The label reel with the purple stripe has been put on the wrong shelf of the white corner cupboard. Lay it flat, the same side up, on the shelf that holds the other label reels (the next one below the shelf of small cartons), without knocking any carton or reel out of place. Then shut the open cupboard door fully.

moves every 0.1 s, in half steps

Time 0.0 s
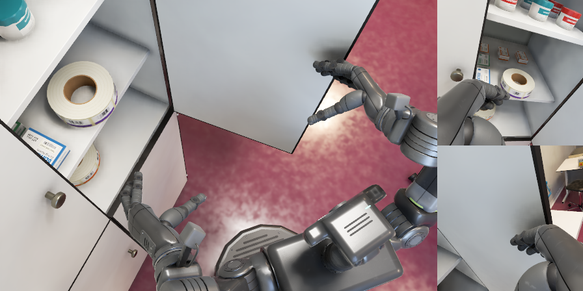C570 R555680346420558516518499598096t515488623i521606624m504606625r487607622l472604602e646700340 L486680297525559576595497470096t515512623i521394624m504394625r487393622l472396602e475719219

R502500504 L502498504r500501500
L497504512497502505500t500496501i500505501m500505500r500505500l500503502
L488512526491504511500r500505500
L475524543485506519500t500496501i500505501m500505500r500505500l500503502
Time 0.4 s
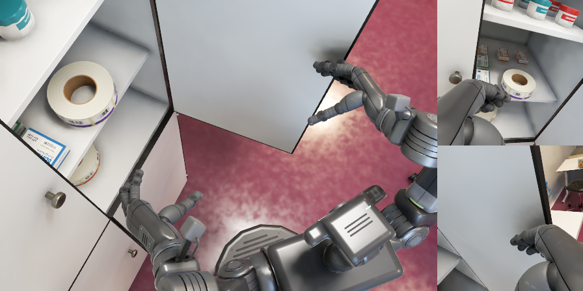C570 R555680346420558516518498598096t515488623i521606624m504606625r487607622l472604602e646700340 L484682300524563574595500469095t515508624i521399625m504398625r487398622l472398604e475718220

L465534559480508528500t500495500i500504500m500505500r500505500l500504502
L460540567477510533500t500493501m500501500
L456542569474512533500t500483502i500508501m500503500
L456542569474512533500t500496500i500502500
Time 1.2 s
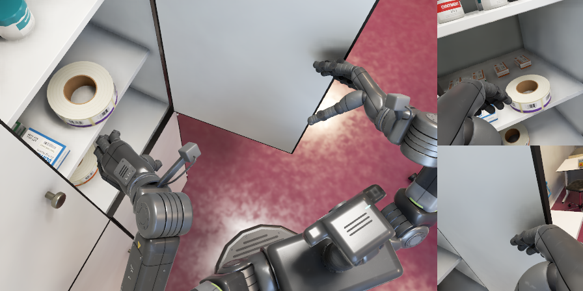C570 R555680346420558516518498598096t515488623i521606624m504606625r487607622l472604602e646700340 L466699323499589546583527451085t515503624i521403626m504403625r488402622l472402606e470715231

L455538568476512534500
L453538567476512534500
L455538568476510534500
L453538567476510534500
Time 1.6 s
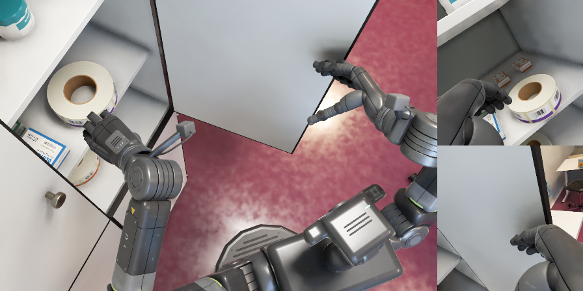C570 R555680346420558516518498598096t515488623i521606624m504606625r487607622l472604602e646700340 L456707335481593531572535439086t515504624i521403626m504403625r488402622l472402606e468713239

L453538567476510534500
L453536567476512534500
L451536566477512533500
L451536566477512533500
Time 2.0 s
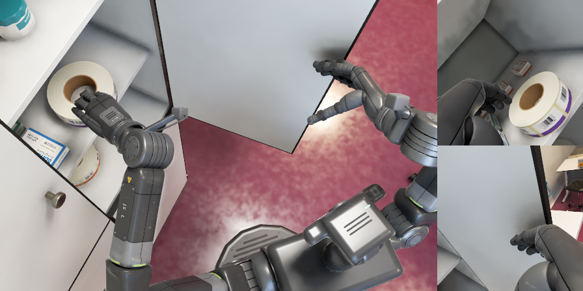C570 R555680346420558516518498598096t515488623i521606624m504606625r487607622l472604602e646700340 L445714347463591518558538428086t515504624i521403626m504403625r488402622l472402606e468711247

L453534563477510533500
L460528555480508528500
L472522541486508522500
L482512524491506514500
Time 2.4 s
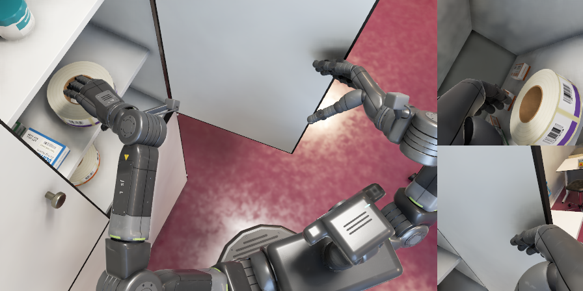C570 R555680346420558516518499598096t515488623i521606624m504606625r487607622l472604602e646700340 L437719356448585509547537420086t515504624i521403626m504403625r488402622l472402606e468709256

hold
R503498499
hold
hold
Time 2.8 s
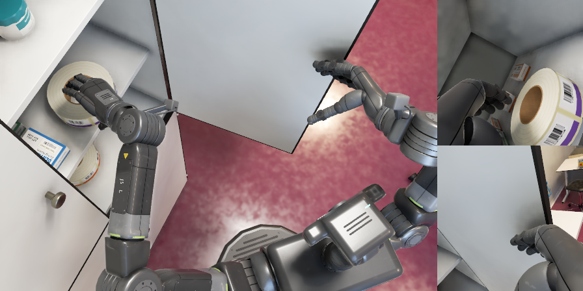C570 R555680346420558516518498598096t515488623i521606624m504606625r487607622l472604602e646700340 L437719356447584509546537420086t515504624i521403626m504403625r488402622l472402606e467709257

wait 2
L504498505
hold
L505496503
hold
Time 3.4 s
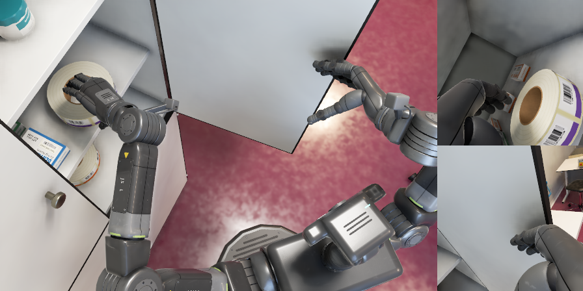C570 R555680346420558516518498598096t515488623i521606624m504606625r487607622l472604602e646700340 L437719357447585509546537420086t515504624i521403626m504403625r488402622l472402606e468709257

hold
hold
L495512511t500496500i500502500m500503500r500503500
L489526521t500494500i500504500m500505500r500505500l500501500
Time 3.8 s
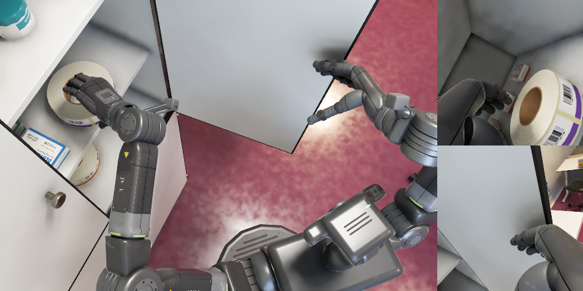C570 R555680346420558516518498598096t515488623i521606624m504606625r487607622l472604602e646700340 L436720357447585509546538420082t515501624i521405626m504405625r488404622l472402606e468709257

L484542525500498500500m500505500r500505500
L487546525t500495500i500504500m500505500r500505500
L492550516t500495500i500504500m500505500r500505500l500504502e481518507
L497548508t500495500m500505500r500505500l501509504
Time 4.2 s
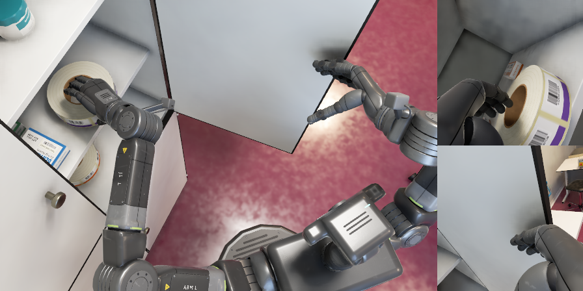C570 R555680346420558516518499598096t515488623i521606624m504606625r487607622l472604602e646700340 L434730361447585509547537420069t515495624i521410626m504411625r488411622l472405607e465711260

L501540503t500495500i500504500m500505500r500505500l501514503
L502532501t500495500i500504500m500505500r500505500l501509502
L502520501t500496500i500504500m500505500r500505500l500504500
Lt500496500i500504500m500505500r500505500l500503500
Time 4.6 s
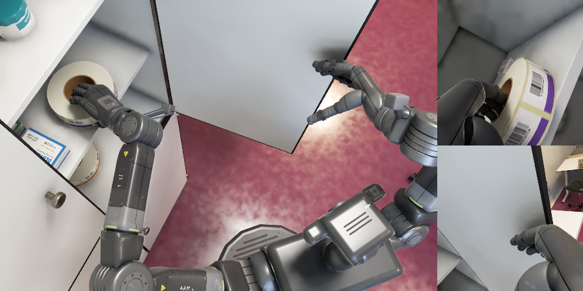C570 R555680346420558516518498598096t515488623i521606624m504606625r487607622l472604602e646700340 L433736361447584509547538420059t515489624i521415626m504417625r488416622l473416610e463714259

Lt500496500i500504500m500505500r499500500
L504498500t500496500i500504500m500505500r500499500l500503500
Lt500501500i500504500m500505500r500499500l500503500
Li500504500m500505500l500503500
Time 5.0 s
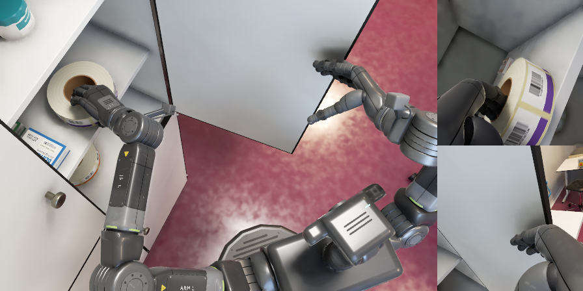C570 R555680346420558516518498598096t515488623i521606624m504606625r487607622l472604602e646700340 L434736361447584509547538420052t515488624i521420626m504424625r488415622l473421610e463714259

Li500505500m500505500l500503500
Li500505500m500505500l500503500
Li500506500m500505500l500503500
Li500506500m499500500l500503500
Li500503500m500499500l500503500
Lt501486499i500506499m500504499r500502500l500506500
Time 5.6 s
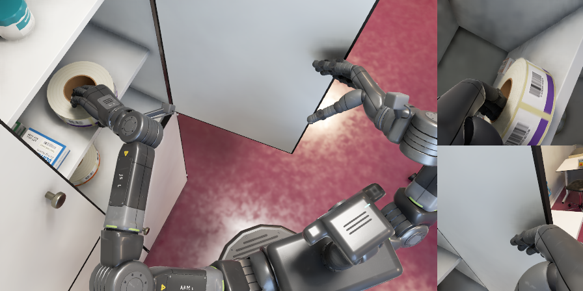C570 R555680346420558516518499598096t515488623i521606624m504606625r487607622l472604602e646700340 L434736361447585509547538420047t515489624i521427626m504427626r488415622l473427610e463714259

Lt502473496i500512497m500508498r500503500
L503496499t503465491i500518495m500511496r500505500
L502486501i500516496
L503474502t502466491i500517496m500514496r500505500l500503500
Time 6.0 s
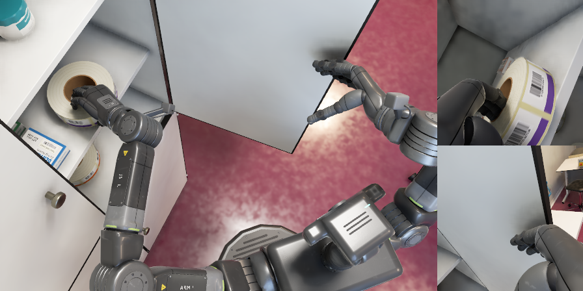C570 R555680346420558516518499598096t515488623i521606624m504606625r487607622l472604602e646700340 L433735361448585508547537420041t516485624i521431625m504428625r488417622l473431610e463713260

L503466502r500505499
L506466502
L506472499t503464490m500512496r500505500
hold
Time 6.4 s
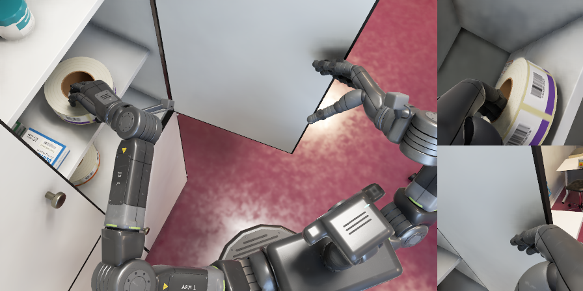C570 R555680346420558516518499598096t515488623i521606624m504606625r487607622l472604602e646700340 L434730361448585508547537420040t515486625i521432625m504430625r488418621l473433610e464712260

hold
hold
hold
hold
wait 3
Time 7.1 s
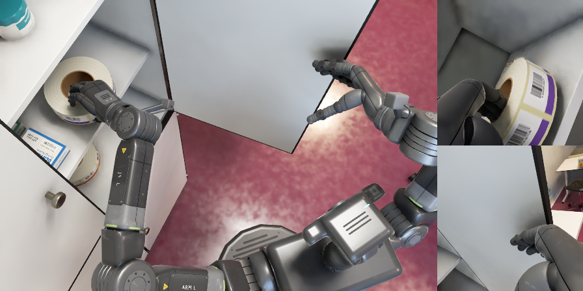C570 R555680346420558516518499598096t515488623i521606624m504606625r487607622l472604602e646700340 L434730361448585508547537420040t515486625i521432625m504430625r488418622l473433610e464712260

L527492498503504502500
L557490496503506502500
L591488494501510503500
L613486493501512503500e513488494
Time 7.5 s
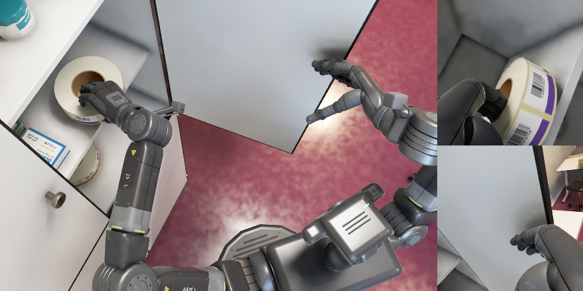C570 R555680346420558516518499598096t515488623i521606624m504606625r487607622l472604602e646700340 L442730361448584511544538418040t515486625i521432625m504430625r488419622l473433610e466710259

L626486492502516501500e508492498
L627488493500516500500e511490502
L626500492500516500500e510490511
L620516493500514500500e512490515
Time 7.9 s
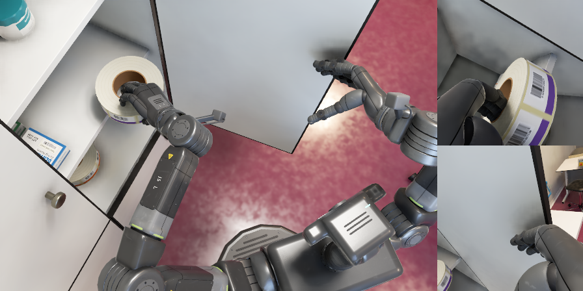C570 R555680346420558516518499598096t515488623i521606624m504606625r487607622l472604602e646700340 L466728360448584516535538414040t515486625i521432625m504430625r488419622l473433610e468708259

L600548495500512500500e506494513
L576580496500508500500e492506521
L543608499i499514496e473524528
L519620500e466532531
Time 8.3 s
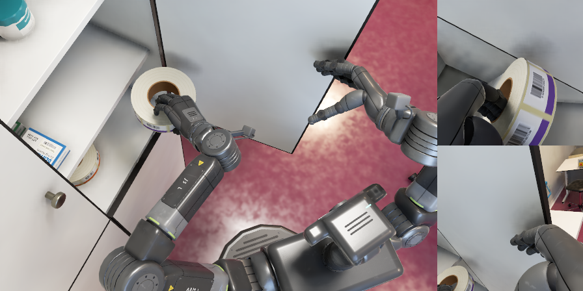C570 R556680346420558516518498598096t515488623i521606624m504606625r487607622l472604602e646700340 L482742359449584519530538412040t515486625i521432625m504430625r488419622l473433610e467709263

L502622501
L498620499
L497622501
L495620504t502464489r499504499
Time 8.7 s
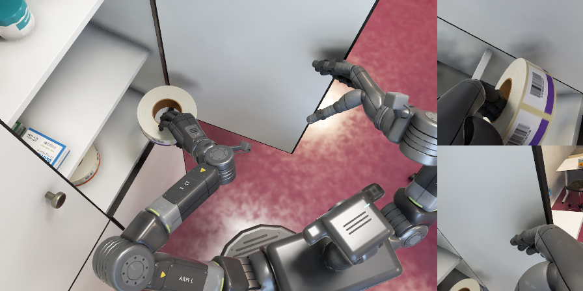C570 R555680346420558516518499598096t515488623i521606624m504606625r487607622l472604602e646700340 L481766359450584519530537412040t515485625i520432625m504430625r488419622l473433610e463714270

L484616511502498501500
L467608519502496501500e473546554
L447594528500494500500
L433582536500492500500
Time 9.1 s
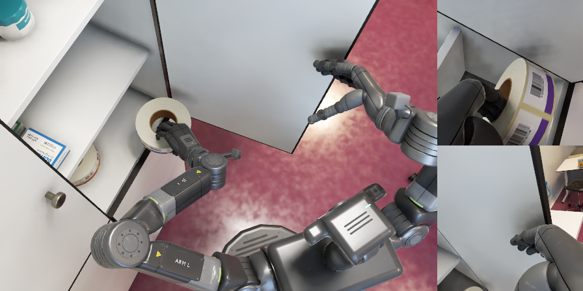C570 R555680346420558516518499598096t515488623i521606624m504606625r487607622l472604602e646700340 L475789362450585518532537413040t515485624i520432625m504430625r488419621l473433610e458722280

L421564542500490500500
L413548547502488501500
L407532550502488501500
L406522552502488501500t501465490m501512496
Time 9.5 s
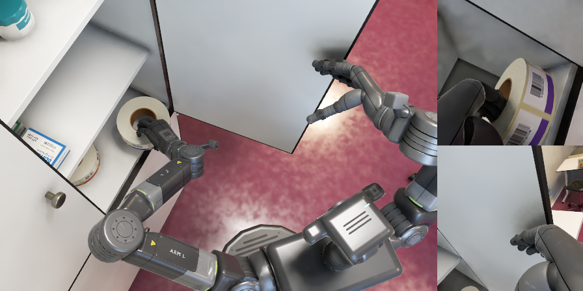C570 R555680346420558516518499598096t515488623i521606624m504606625r487607622l472604602e646700340 L459800371449585513538536415040t515485624i520431625m504430625r488419621l473433610e455730285

L405516553500488500500
L408516553502488501500
L420524544502490501500
L439532533501492503500
